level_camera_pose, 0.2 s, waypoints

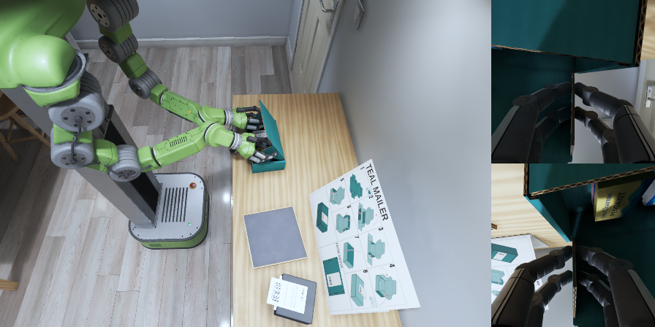R 93 902 581, 84 54 3, 2 -7 100, 0, tips 18 -5 146, 18 8 146, -18 7 146, -18 -6 146. L 74 911 765, 92 30 24, -28 7 96, 0, tips 18 6 146, 18 -7 145, -18 -7 146, -18 6 146. Base. Camera 1867, 0 86 51, 100 1 0
R523725395584554503502493600000t500500500i500500500m500500500r500500500 L519728441592530524472507596000t500500500i500500500m500500500r500500500 B500500500

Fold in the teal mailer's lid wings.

R522728395591540507495494600001t500516491i500477488m500477488r500521488 L517730441597515520479506598000t500486493i500521489m500525486r500474485
